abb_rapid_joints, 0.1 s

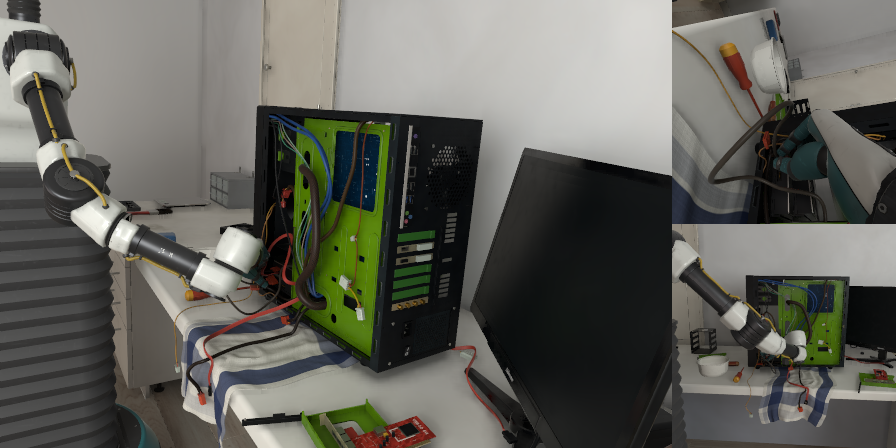R joints 3 45 52 -61 75 27, 423 -409 809, 64 22 -74, 0 96 28, 0, tips 14 39 126, 16 53 126, 6 45 63, -11 43 56, -22 42 51. Torso joints 368. Camera -17 -1414 1188, 52 83 -21, 85 -52 6
MoveAbsJ [3.2,44.5,52.3,-60.7,74.9,27.2], vmax, fine, tool0;
g_MoveTo 0.0;
Set_thumb [14.1,38.6,125.5];
Set_index [16.3,52.7,125.9];
Set_middle [6.4,44.9,63.1];
Set_ring [-10.5,42.7,55.8];
Set_little [-22.2,42.0,51.2];
Set_torso [368.2];

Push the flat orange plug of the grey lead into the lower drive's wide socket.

MoveAbsJ [5.0,44.2,51.7,-64.7,76.1,26.3], vmax, fine, tool0;
Set_thumb [15.8,52.4,121.0];
Set_index [18.2,40.3,121.2];
Set_middle [6.4,44.5,63.3];
Set_ring [-10.6,42.6,55.8];
Set_little [-21.6,42.2,51.4];
